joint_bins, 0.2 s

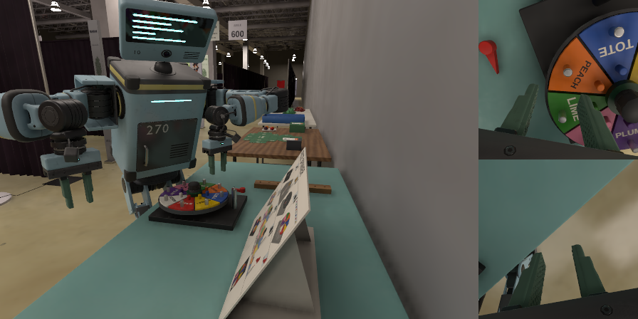R joints 101 75 -78 115 -92 92 32, 419 -393 169, 0 0 -100, 13 -99 0, 32. L joints 113 29 -100 127 86 -82 -75, 340 79 130, -1 -1 -100, 11 -99 1, 46. Torso joints 446. Base. Camera 1121 -467 433, -74 62 -27, 64 77 0

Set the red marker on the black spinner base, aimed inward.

128 128 128 128 128 128 128 75 127 161 115 144 115 137 146 107 128 128 128 128
